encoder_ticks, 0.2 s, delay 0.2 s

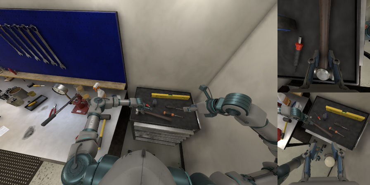R joints 110 74 -73 130 -73 85 35, 377 -245 466, 39 31 -87, 46 -88 -10, 48. L joints 80 22 -108 87 -104 53 -32, 525 28 74, 17 -21 -96, -96 19 -21, 27. Torso joints 564. Base. Head 8 50. Camera 63 8 942, 63 10 -77, 15 -99 0
3301,2888,1212,3531,1215,3018,2446,48,2962,2298,821,3032,862,2655,1688,27,564,0,0,2048,2145,2621

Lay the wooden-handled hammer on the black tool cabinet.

3301,2888,1211,3531,1214,3017,2445,48,2951,2289,806,3015,854,2637,1688,0,564,0,0,2048,2144,2621
